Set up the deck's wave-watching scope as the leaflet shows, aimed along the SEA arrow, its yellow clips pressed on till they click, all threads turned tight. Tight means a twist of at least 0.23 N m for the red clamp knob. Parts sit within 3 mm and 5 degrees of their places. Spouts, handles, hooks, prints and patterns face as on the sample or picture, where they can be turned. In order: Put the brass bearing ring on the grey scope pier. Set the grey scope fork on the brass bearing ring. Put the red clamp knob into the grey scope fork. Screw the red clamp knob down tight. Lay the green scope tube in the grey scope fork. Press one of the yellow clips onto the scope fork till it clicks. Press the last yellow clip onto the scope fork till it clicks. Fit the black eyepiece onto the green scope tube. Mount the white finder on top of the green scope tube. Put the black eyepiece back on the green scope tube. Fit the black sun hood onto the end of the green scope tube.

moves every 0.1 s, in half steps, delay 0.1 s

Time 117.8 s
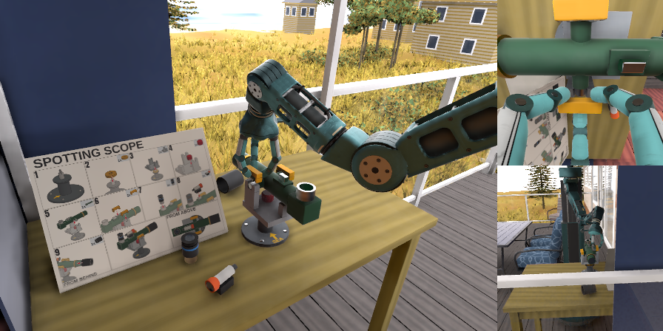C527 R508598432496600498506498400028t500477653i520512653m483510655e562565380

hold
hold
R500506498500502498500
R500512498501502496500
R500516498
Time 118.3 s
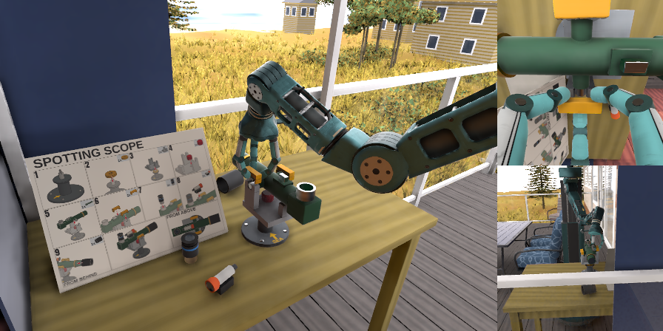C527 R509599431496600498505498400028t500477653i520512653m483510655e562565380

R500516498
R500516500
R500516500
R502510500
R502504500
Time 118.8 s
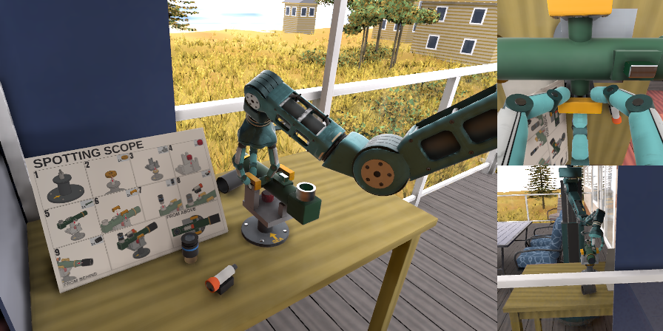C527 R509603431497600498505498400028t500477653i520512653m483510655e563566379

hold
hold
hold
Rt500500499i500500499m496502500
Rt500499499
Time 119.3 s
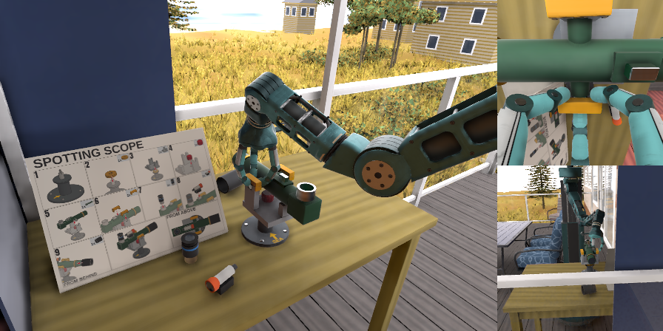C527 R509603431497600498505499400028t500477653i520512652m483510655e563566379

Rm496502499
R498500500i500500501m496502499
Rm494503500
Rt500501501m494504501
hold
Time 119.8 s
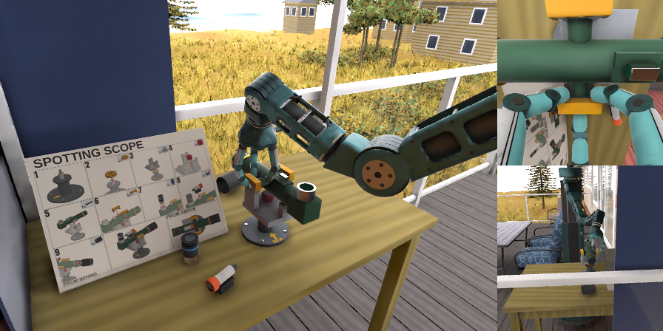C527 R509603432497600498505498400034t500476652i521512653m476514655e563566379

Rt500502501
Ri499499500
Ri498499499
Rt500501499
Rt500500498i498499498
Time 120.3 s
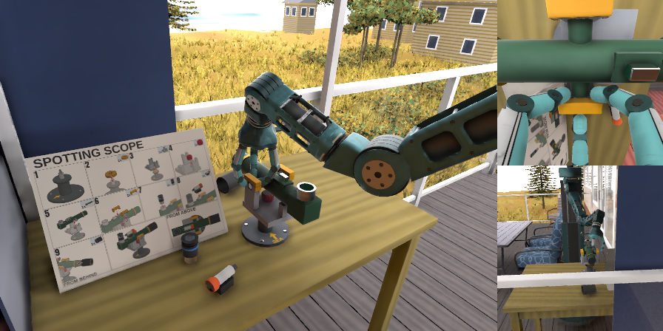C527 R509603432497600498505498400035t500477653i520512653m473515655e563566379

Rt500499498
R502500500
R502496502t500499499i499500500
R502486502t500500501i500500501
R502478502
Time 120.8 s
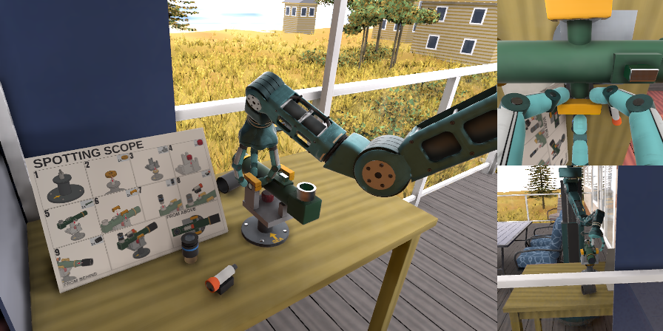C527 R509602432497600498505498400035t500476651i519511652m473515655e563566379

R500476500i501501501m499501499
R495480497m499501498
R482488487
R473498480m499501498
R479502485
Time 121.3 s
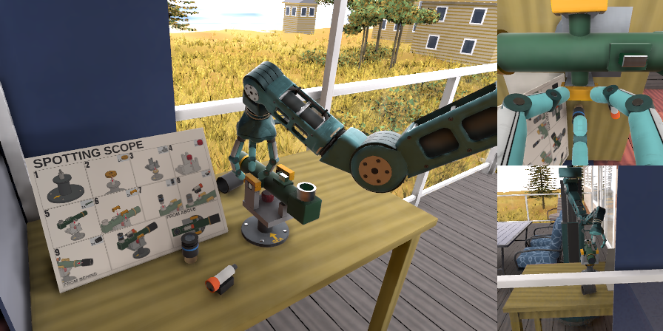C527 R506598429497600498505498400036t500476652i520512653m472516653e560564379

R491502495
hold
hold
hold
hold
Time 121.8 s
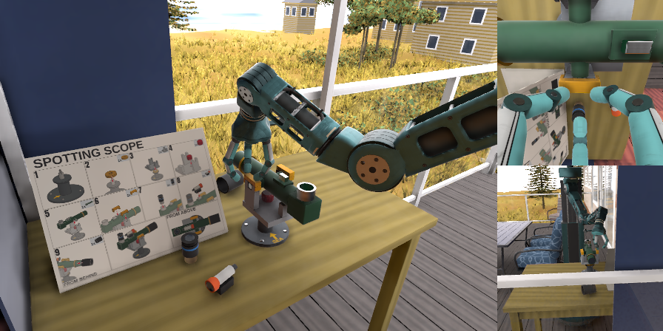C527 R505598429497600498505498400037t500476652i520512653m472516652e560563379

R502506500
R502510500
R502514500
R500520500
R500526500t500501500
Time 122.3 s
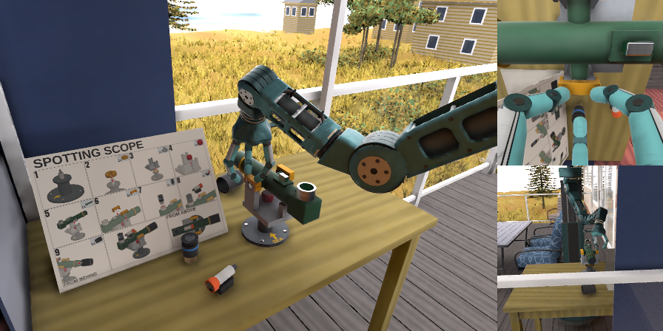C527 R505600429497600499505499400037t500476652i520512652m472516652e560564378

R500530500
Rt500501501
Ri501500503
R498516500t500500502
R500504500i500500504
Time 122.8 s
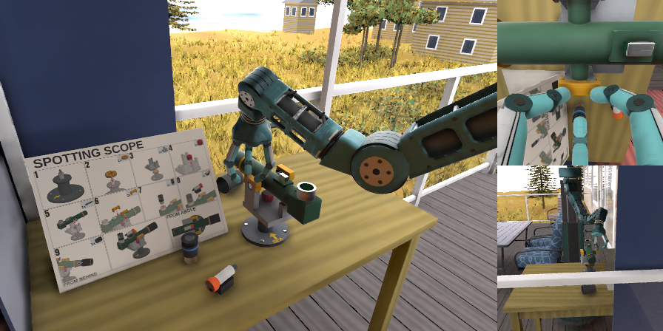C527 R505599429497600500505500400036t500477653i520512652m472516652e560564378

R498498500i501501503
R498494500
Rt500500499i501501497
R500496498i504502497
Ri500500497
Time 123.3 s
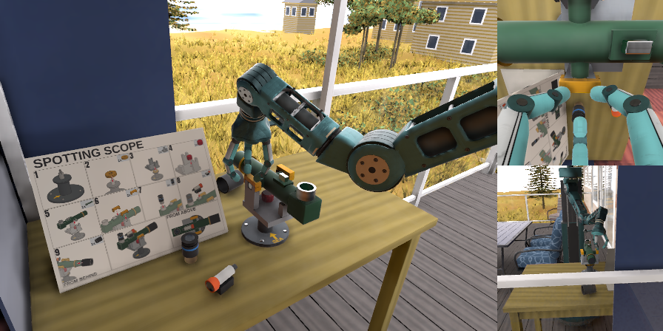C527 R505598429497600498505498400037t500477653i521512652m472516652e560563379

Rt500500499
R500502500i498499500
R500506502i499499501
R500510502
R500514502
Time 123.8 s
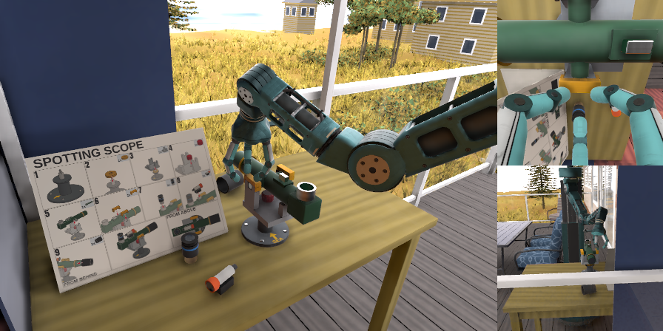C527 R505599429497600498505498400037t500477652i521512652m472516652e560563379

R500516500
R498526500
R498536502t500499501
R498538502i500500502
R498534502t500498502
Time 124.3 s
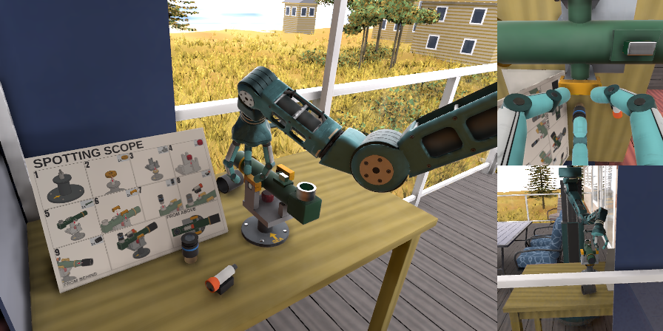C527 R505600429496600500505500400037t500477652i521512651m472516652e560563378

R498520502i499499503
R498504502t500498503i498499503
R500496500
R500494500t500500499i501500499
R502494498t500501496i501501497
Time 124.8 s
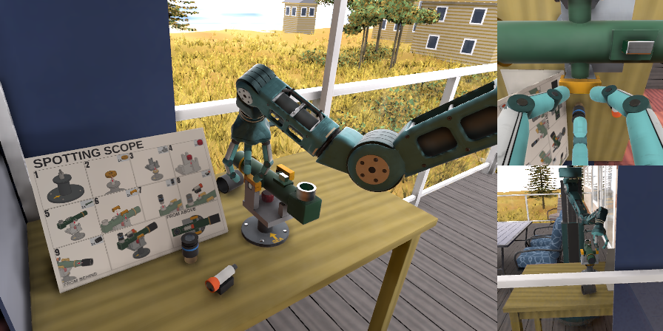C527 R505599429497600498505498400036t500476654i519511654m472516652e559563379

Rt500501497i501501498
Rt500500499
Rt500500501
Ri500500501
Rt500500501
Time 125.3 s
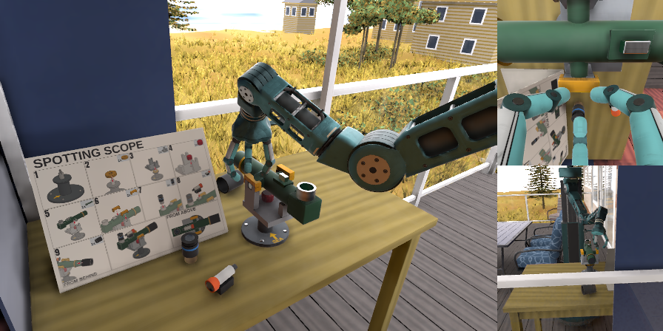C527 R505598429497600498505498400037t500477652i521512652m472516652e560563379

R491494493504496501500t500491500i508504500
R475480482511486506500t500485500i512507500m495503500
R461478472518478509500t500483500i515508500m492505500
R456494467522474511500
R456512467524472510500
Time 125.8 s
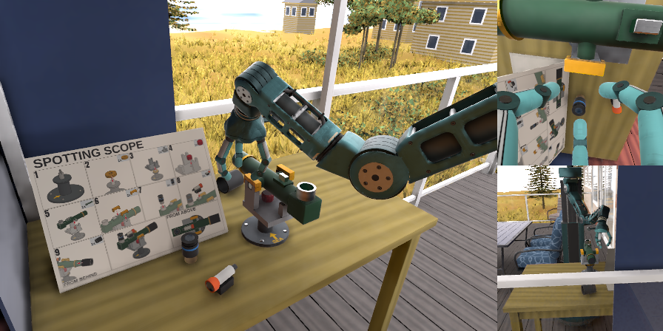C527 R498595424491599509519510402064t500460652i534520653m465520653e560566373

R455520471524472510500
R457526472524472510500
R459534472524472510500
R459542472522470513500
R461546472522470513500
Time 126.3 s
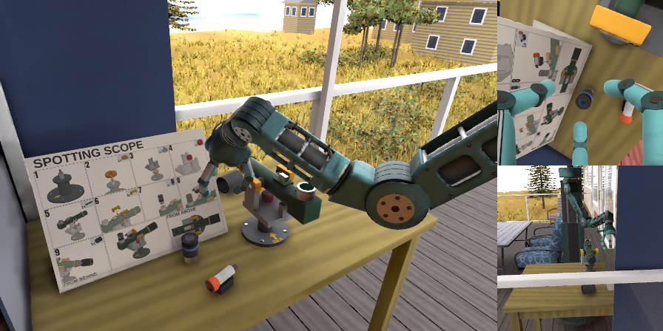C527 R486603417477594526541534415067t500458652i536521653m464521653e565574364

R465548469522470513500
R467544471522470513500
R469540473520470513500
R470536474522470511500
R474544476522472509500
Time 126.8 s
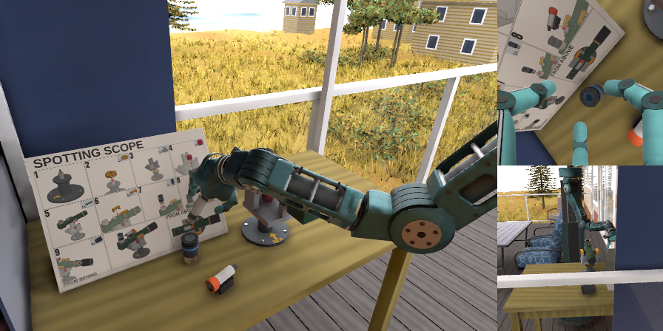C527 R476614410460584536557554438067t500458652i536521653m464521653e572579358

R476558479520476509500
R485554484513482506500
R492528491
hold
hold
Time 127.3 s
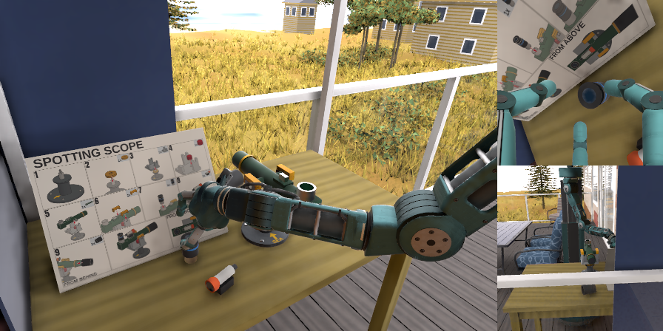C527 R472623407452579538562562451067t500458652i536521653m464521653e574580357

hold
hold
R488526512500498500500
R475552522
R479564518
R491562508
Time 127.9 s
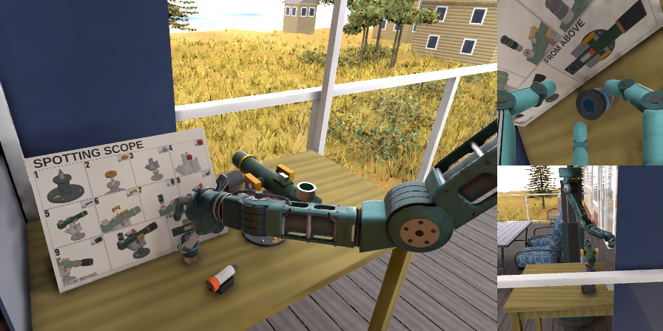C527 R469632410452579538563561452067t500458652i536521653m464521653e567576360

R500540500
R500512498
hold
hold
R500500500i493496500m507496500
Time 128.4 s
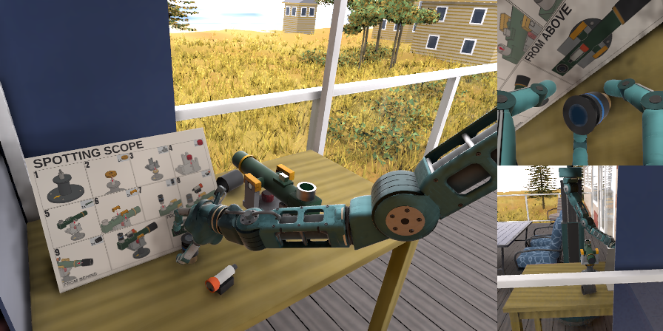C527 R469637410451579538562562452067t500458652i536521653m464521653e564574361

Ri494497500m506497500
Ri494497500m506497500
Ri494497500m506497500
Ri494497500m506497500
Ri494497500m506497500
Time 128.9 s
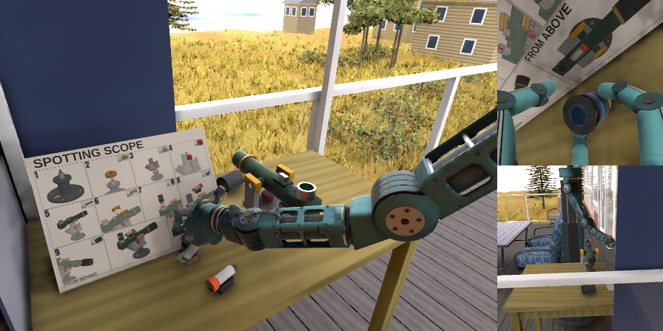C527 R469637410451579538562562452054t500458652i528516653m472516653e565574361

hold
Ri493496499m507496499
Ri492496498
Ri491495497m508495498
Ri491495497m509495497
hold
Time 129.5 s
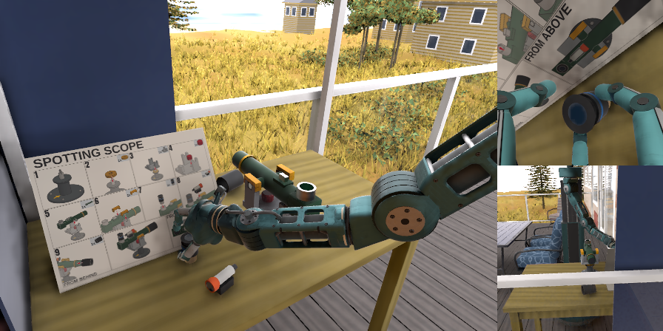C527 R469637410451579538562562452051t500458652i526515653m474515653e565574361

R500496500m509495497
R500474502
R500450502
R500440500
R502460498
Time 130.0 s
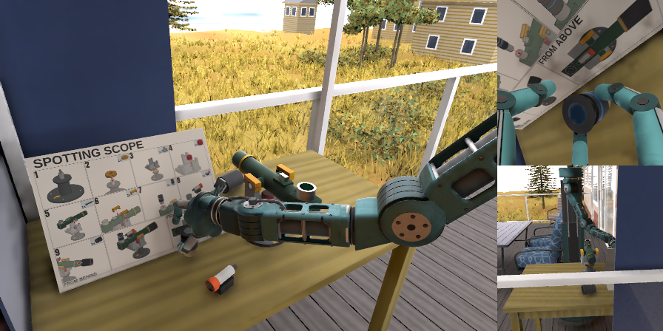C527 R469629410451579538562562452051t500458652i526515653m474515653e568577359

hold
hold
hold
hold
R521462503500510502500
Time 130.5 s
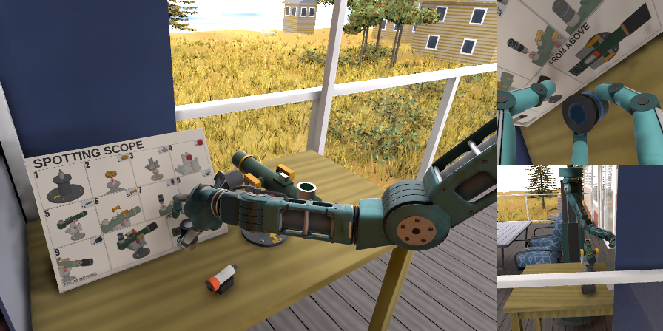C527 R469627410452579538563561452051t500458652i526515653m474515653e569577359

R545426503501520504500
R567416499500524502500
R577424500500526502500
R579428501502524502500
R580430503502524500500
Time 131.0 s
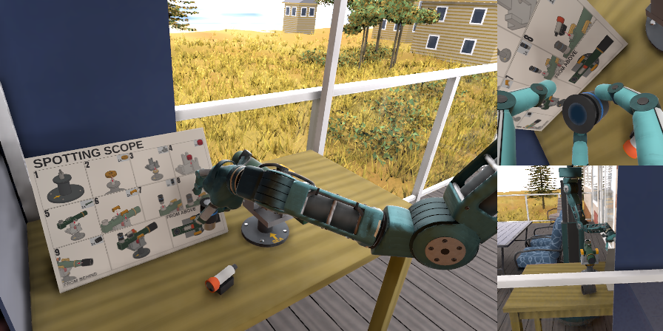C527 R485607410458577547550563441051t500458652i526515653m474515653e581584354

R580428503502522500500
R577426502502522502500
R579426501500520500500
R582426503498520500500
R584432507498520500500
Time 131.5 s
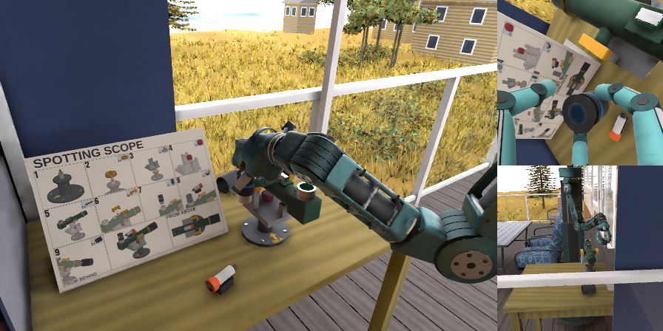C527 R504590411466577554539564434051t500458652i526515653m474515653e588586352

R588440506498522498500
R594450505498522498500
R598462505498522498500
R592490506497520496500
R578514506499518496500
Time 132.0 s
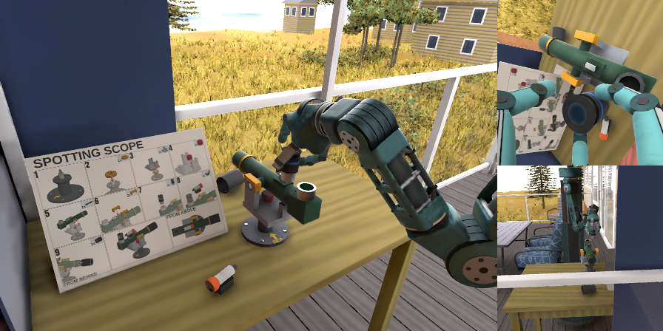C527 R531578411477579557526562426051t500458652i526515653m474515653e595588350

R547518505500512498500
hold
hold
hold
hold
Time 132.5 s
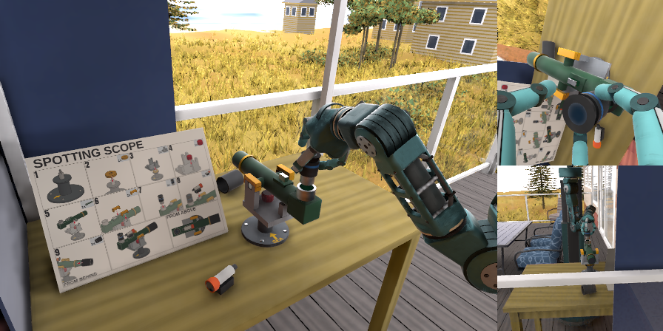C527 R537580412480579558523562424051t500458652i526515653m474515653e599589349

R502506498500502498500
R502512498
R502518498
R500520500
R500514500
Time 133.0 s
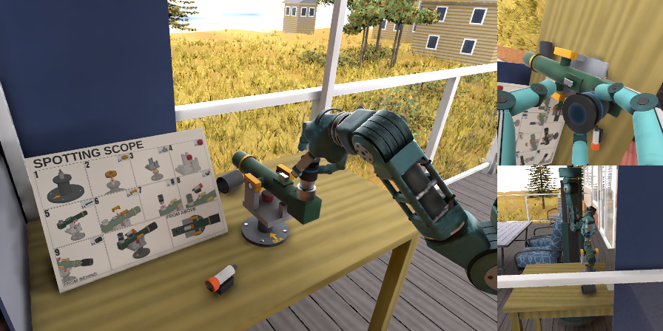C527 R537583412482579558522561424051t500458652i526515653m474515653e601589348

hold
hold
hold
R500510500
R500522500
R500524500
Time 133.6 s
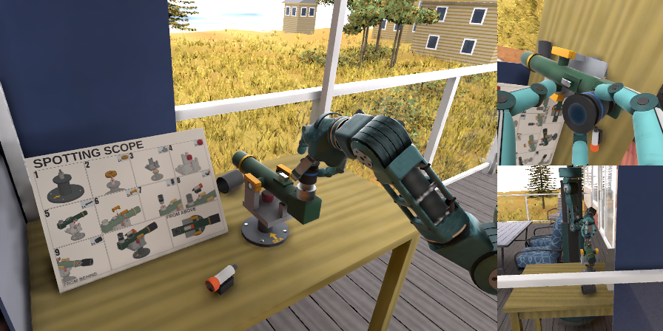C527 R537586412482579558522561424051t500458652i526515653m474515653e603590348

R500518500
hold
hold
hold
Ri506503500m494503500
hold
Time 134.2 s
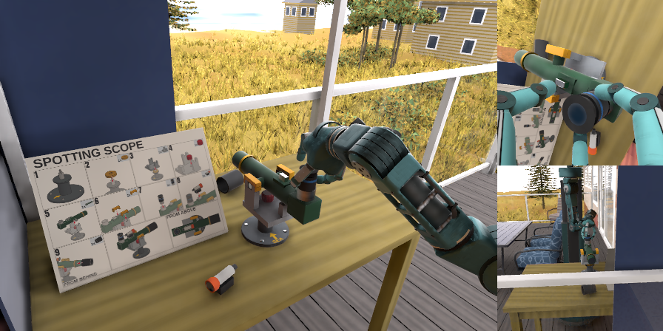C527 R537589412482579558522561424051t500458652i526515653m474515653e604590347

hold
R500502500i506503500m494503500
Ri506503499m494503499
Ri505503499m495503499
hold
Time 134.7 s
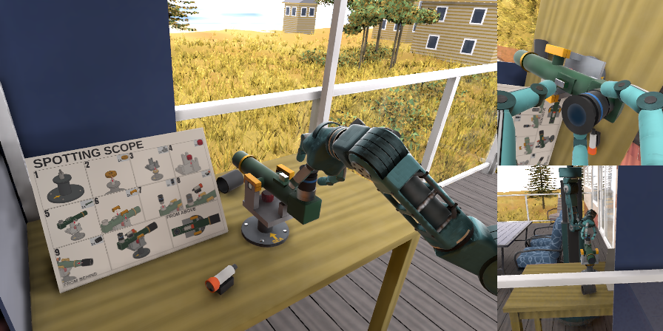C527 R537589412482579558522561424065t500458652i534520653m466520653e604590347

hold
hold
R500462500t500503500i498499500m503498500
R494428499t500502500m502499500
R465420494495492497500t500506499i492495498m508495498
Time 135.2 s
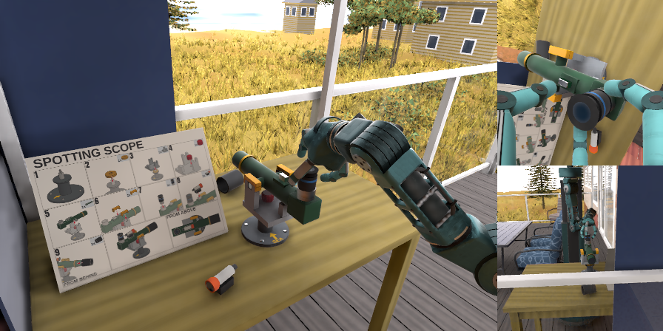C527 R537584412482579559522561424066t500459652i536521652m465520653e603590348

R433438488491486493500t500503500i497498500m503498500
R412464482486480490500t500505499i495497499m506497499
R403494475484476486500t500500501i501500501m499501501
R412526470479474485500
R428554465477476485500
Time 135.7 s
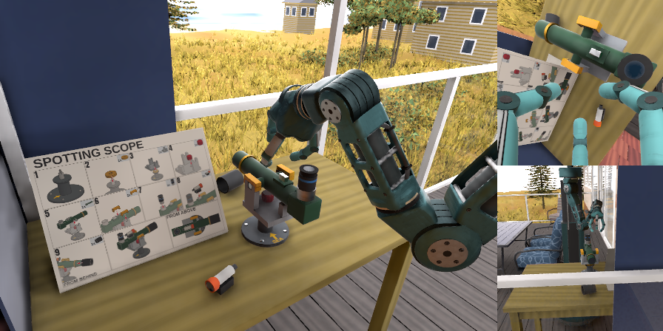C527 R515576406481588544542548423056t500463653i531518652m469518652e577582355

R446576466478478487500
R456590468480482487500
R465596469480484487500
R464596467480482489500
R464596465480480489500
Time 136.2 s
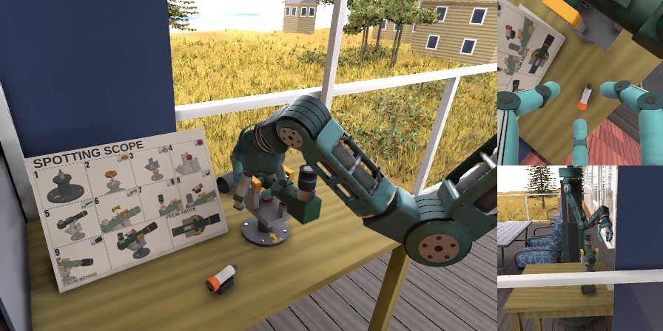C527 R503599397487596523560526425057t500463653i532518652m468518653e576582355

R464596463480480487500
R466594463477480485500
R470594464477482483500
R479598471482486487500
R489594480489490492500
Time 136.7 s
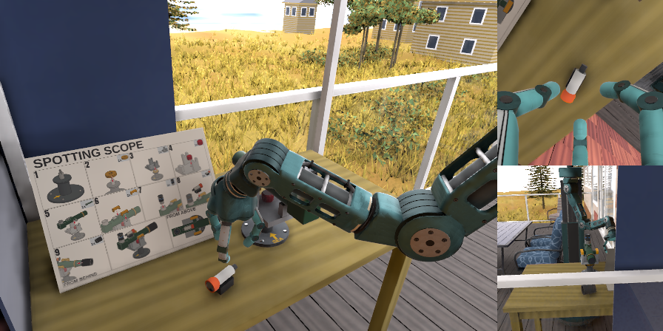C527 R495625387499600503574503433057t500463653i532518652m468518653e571579356

R496560490493494497500
R500520498
hold
hold
R500528500
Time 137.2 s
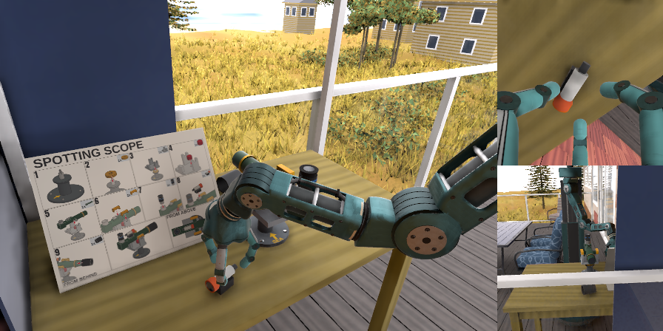C527 R494633386500600500576500435057t500463653i532518652m468518653e571579356

R500556500500502500500
R502562500
R500550500
R500530500
hold
